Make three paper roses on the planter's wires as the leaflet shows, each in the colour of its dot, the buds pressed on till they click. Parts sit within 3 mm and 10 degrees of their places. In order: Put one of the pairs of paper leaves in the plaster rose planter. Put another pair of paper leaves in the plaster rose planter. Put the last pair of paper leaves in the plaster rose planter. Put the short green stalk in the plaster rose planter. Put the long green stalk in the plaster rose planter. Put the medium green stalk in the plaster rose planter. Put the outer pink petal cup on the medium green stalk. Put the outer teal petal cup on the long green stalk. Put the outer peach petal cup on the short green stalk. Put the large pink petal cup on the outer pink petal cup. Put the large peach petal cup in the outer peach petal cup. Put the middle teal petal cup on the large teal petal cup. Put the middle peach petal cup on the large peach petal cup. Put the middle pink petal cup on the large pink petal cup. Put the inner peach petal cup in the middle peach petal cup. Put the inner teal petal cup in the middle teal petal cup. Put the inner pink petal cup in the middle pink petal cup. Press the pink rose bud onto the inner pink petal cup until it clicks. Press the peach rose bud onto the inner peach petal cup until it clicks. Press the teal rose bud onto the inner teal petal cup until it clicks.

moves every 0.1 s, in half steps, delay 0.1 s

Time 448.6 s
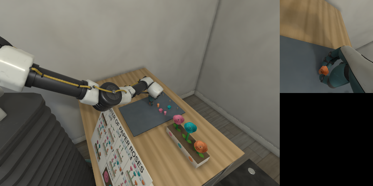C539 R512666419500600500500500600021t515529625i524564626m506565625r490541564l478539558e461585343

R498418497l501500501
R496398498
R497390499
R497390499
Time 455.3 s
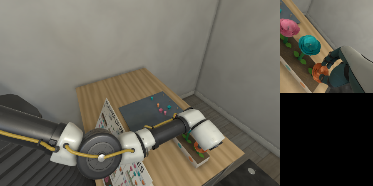C539 R562642325500600500570500571021t515529625i524564626m506565625r490540565l479539559e469577286

R497500499
Rt500500499i500501500
hold
hold
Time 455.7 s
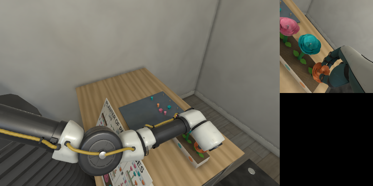C539 R562643324500600500570500571019t515530624i524564625m506565625r490540565l479539559e470577288

hold
hold
Rt500502500i500499500m500499500
R493496500r500501499l500500499
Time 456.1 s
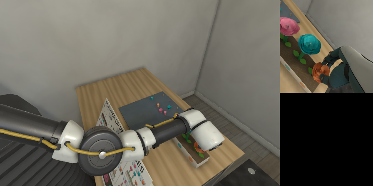C539 R562643324500600500570500571020t515530624i524564626m506565625r490540565l479539559e470577288

Rr500501498
Rt500502500i500498500m500499500l500501499
Rt500501500i500499500r499500500
Rl500500501
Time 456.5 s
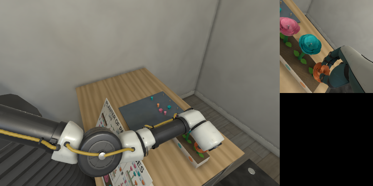C539 R562643325500600500570500571018t515531624i524564626m506564625r490541563l479539557e470577287

Rr500500501
R494490499r500500501
R494480499
R494464499
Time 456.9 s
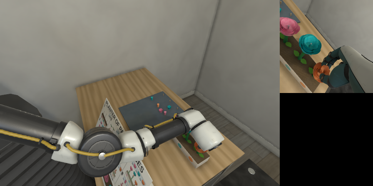C539 R562643324500600500570500571018t515531624i524563626m506564625r490541564l479539558e470577287

R494446499r500500501
R496440500
R496450500
R496466500
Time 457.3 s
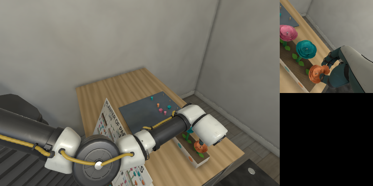C539 R561634324500600500570500571018t515531624i524563626m506564625r490541565l479539558e470576281

R497476499
R496486500
hold
hold
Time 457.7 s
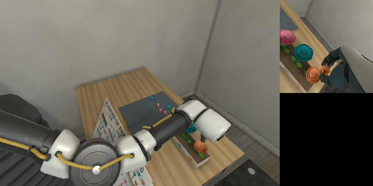C539 R561630325500600500570500571018t515531624i524563626m506564625r490541565l479539558e470575278

hold
hold
R497496499
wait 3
R497506499504500500500
R496518498506500498500
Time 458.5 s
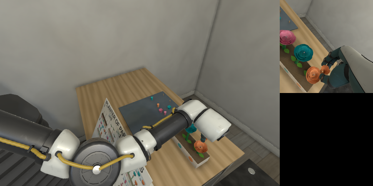C539 R562630324500600500570500571018t515531624i524563626m506564625r490541565l479539558e470575278

R494536499509500499500
R493548497511500498500
R494548499m500501500
R496536498
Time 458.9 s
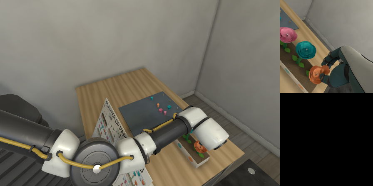C539 R561637324500600506570495571018t515531624i524563626m506564625r490541565l479539558e469576280

R497520502500500500500
R496508500m500499500
R496500500
R494500499
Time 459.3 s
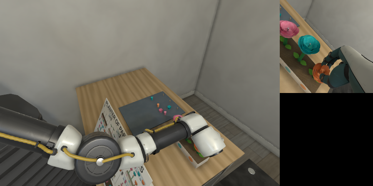C539 R562643324501600507570494571019t515531624i524564626m506565625r490541565l479539558e469577284

hold
hold
hold
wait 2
R493496500
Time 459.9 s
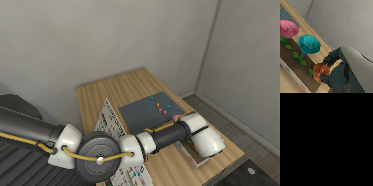C539 R562644324501600507570494571018t515531624i524563626m506564625r490541565l479539558e469577284

hold
hold
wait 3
Rt501500500
Rt500498500i500502500m500502500
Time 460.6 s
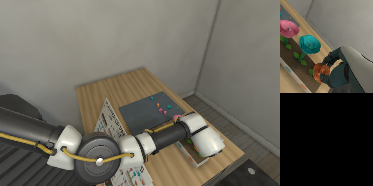C539 R561643324501600507570494571018t515531624i524563626m506564625r490541565l479539558e469577284

Rt500497500i500503500m500503500
hold
hold
hold
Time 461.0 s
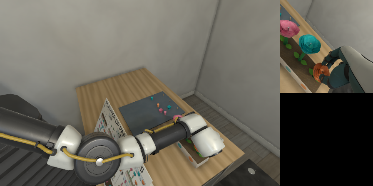C539 R561644324501600507570495571022t515529624i524566626m506566625r490541565l479539558e469577284

Rt500499500m500501500
hold
Rt500499500
Rm500501501
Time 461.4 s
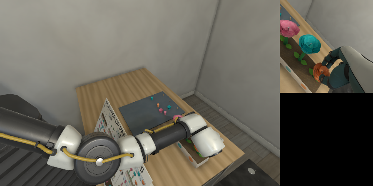C539 R561644324501600507570495571024t515528624i524566626m506567625r490541565l479539558e469577284

R496496500
Rt500493501i500505500m500506501
Rt500492501m500507500l500500501
Rt500492501r500500501
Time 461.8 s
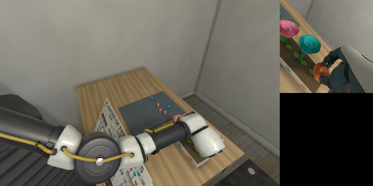C539 R561644324501600507570494571027t515527624i524568626m506569626r490541565l479539558e469577284

Rt500498500m500500499
R496488500t500502500m500498500
R496478500
R496460498
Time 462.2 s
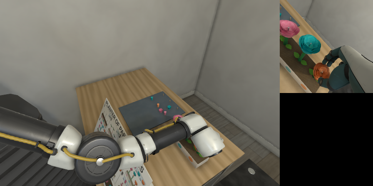C539 R561643324501600507570495571036t515521625i524571626m506572625r490541566l478539559e469577284

R496438498m500499500
R494424499
R494418502
R496428500
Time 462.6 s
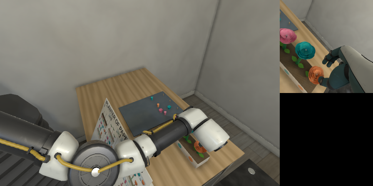C539 R561633324501600507570494571034t515523625i524571626m506571625r490541566l478539559e469575276

R497446499
R496466500
R497476499
R496486500
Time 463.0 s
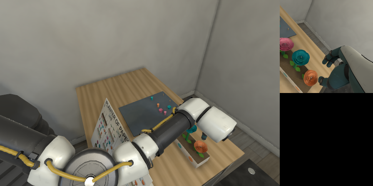C539 R561622324501600507570494571034t515523625i524571626m506571625r490541566l478539559e471571271

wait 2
R497496499
hold
B500500503
B500500513
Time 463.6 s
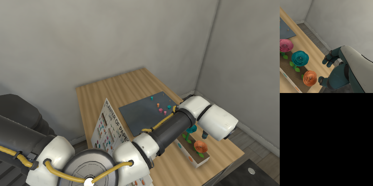C539 R561620324501600507570495571034t515523625i524571626m506571625r490541566l478539559e471570270

B501500527
R497496502500500500500i500499500 B502499541
B502499552
B502499561
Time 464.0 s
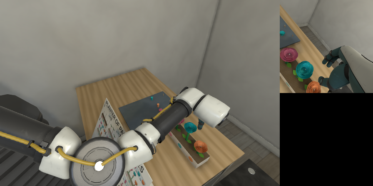C539 R560620339500600507565494576034t515523625i524571626m506571625r490541566l478539559e474570279

B503499569
B503499573
B503499575
B503499573
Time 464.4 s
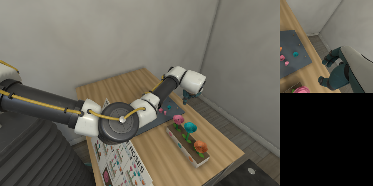C539 R552620379498600507548494587033t515523625i524570626m506571625r490541566l478539559e480570303

R496496498 B503499569
B502500562
B502500553
B501499542
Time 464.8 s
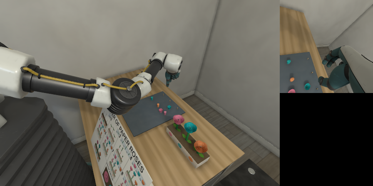C539 R535621418497600506529495595033t515523625i524570626m506571625r490541566l478539559e480570328

B501499528
B501500513
B501499510
B503497522
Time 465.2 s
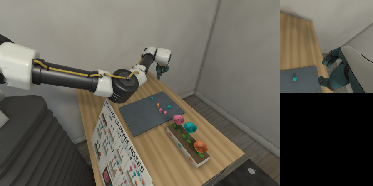C539 R525621434497600506521495598033t515523625i524570626m506571625r490541566l478539559e478570340

B506494540
B509492553
B510491558
B509491554
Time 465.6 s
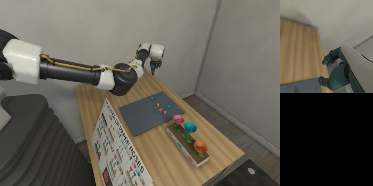C539 R514620451496600506510494599033t515523625i524570626m506571625r490541566l478539559e477570354

B507493543
B504496526
hold
hold
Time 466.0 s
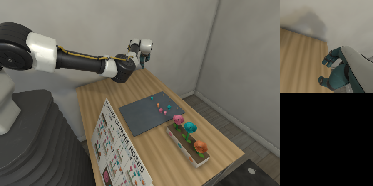C539 R498621475495600505497495600033t515523625i524570626m506571625r490541566l478539559e474570371

hold
hold
hold
R497502495497504502500
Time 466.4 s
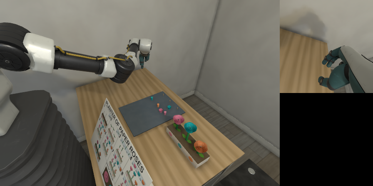C539 R498620473495600506497494600033t515523625i524570626m506571625r490541566l478539559e474570371

R494506487493508504500
R493512474487516506500
R493520462482524509500
R493528452476534511500
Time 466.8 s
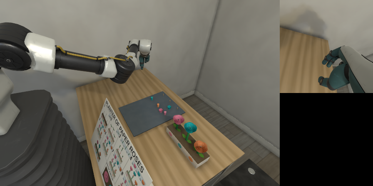C539 R497622471493600501503499600033t515523625i524570626m506571625r490541566l478539559e475570370

R495532447473542513500
R494534442471548511500
R496532441474550507500
R499528442476550503500
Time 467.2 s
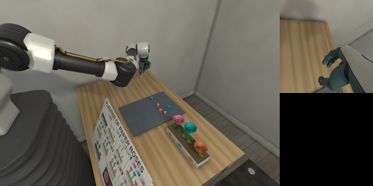C539 R496630460482597486531519593033t515523625i524570626m506571625r490541566l478539559e476572366

R501526442479552501500
R504524443482554497500
R507524444482556495500
R508520445487554491500
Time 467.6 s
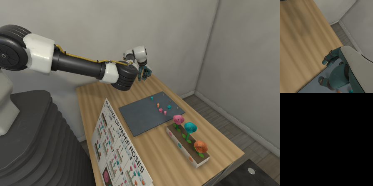C539 R496636448475594479562532571033t515523625i524570626m506571625r490541566l478539559e478572360

R510518444488554489500
R512514445491554486500
R514512447495554484500
R516510447499552479500
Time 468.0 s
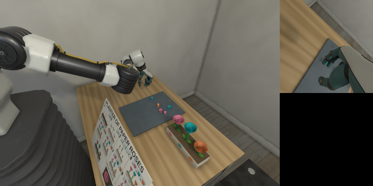C539 R499641437474595482587531538033t515523625i524570626m506571625r490541566l478539559e480572355

R519510448501552478500
R519508448504552476500
R517508452506548475500
R515508457507542477500
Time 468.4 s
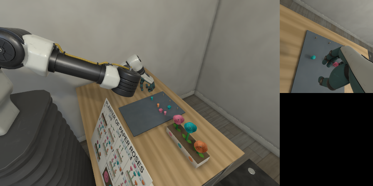C539 R503644426484598491599517503033t515523625i524570626m506571625r490541566l478539559e481572350

R513508464509534480500
R509510473506524484500
R504512481504516488500
R501510490503508493500
